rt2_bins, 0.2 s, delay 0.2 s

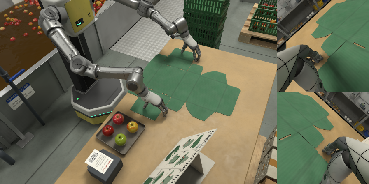R 857 -309 819, -6 -1 -100, 98 19 -6, 104, tips 9 -10 133, 25 112 135, 7 112 135, -11 113 131. L 849 202 819, -6 1 -100, -98 16 6, 104, tips 9 10 133, 25 -112 135, 7 -113 135, -11 -113 131. Base. Camera 1242 -938 1812, -40 52 -75, 85 52 -10

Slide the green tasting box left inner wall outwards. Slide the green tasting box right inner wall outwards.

0 108 132 128 128 128 126 0 128 128 128 128 128 128 128 128 128 128 128 128 112 132 129 128 128 128 0 128 128 128 128 128 128 128 128 128 128 128 128 128 128 128
